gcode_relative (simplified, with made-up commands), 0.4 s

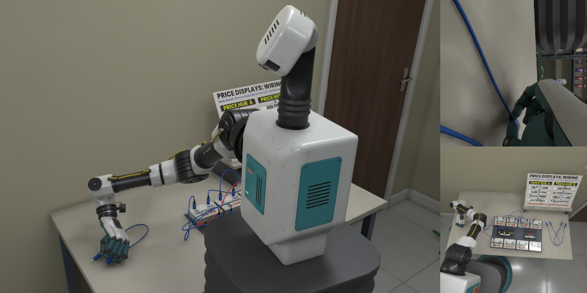R 339 -423 7, 51 39 -77, -61 79 0, 1, tips 18 35 106, 19 58 107, 7 43 69, -10 40 62, -20 39 56. Base. Camera 453 664 899, -37 -83 -42, -92 40 2

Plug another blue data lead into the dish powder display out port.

G91 G1 X0.0 Y0.9 Z36.7 A0.0 B0.0 C0.0 S0.4
M100 (thumb) -0.4 -5.0 2.5
M100 (index) -1.6 4.1 3.3
M100 (middle) 0.0 0.1 -3.7
M100 (ring) 0.2 0.3 -3.0
M100 (little) -0.5 0.1 -2.5
